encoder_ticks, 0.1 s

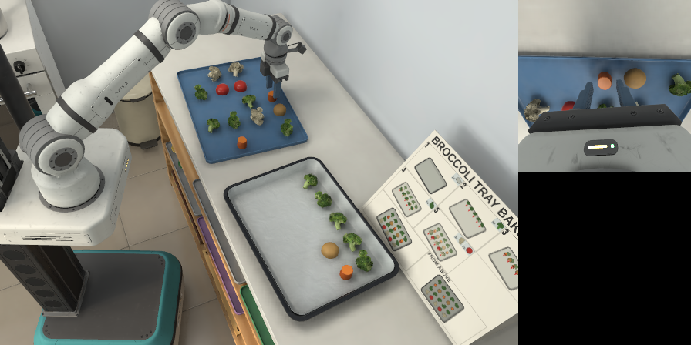R joints -40 58 62 0 60 15, 594 449 47, 0 0 -100, 42 -91 0, 43. Torso joints 534. Base. Camera 514 -705 1030, 3 63 -78, 100 0 4
1593,2706,2758,2049,2728,2218,43,534,0,0,2048

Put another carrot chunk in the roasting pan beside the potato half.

1593,2722,2760,2049,2709,2218,43,534,0,0,2048
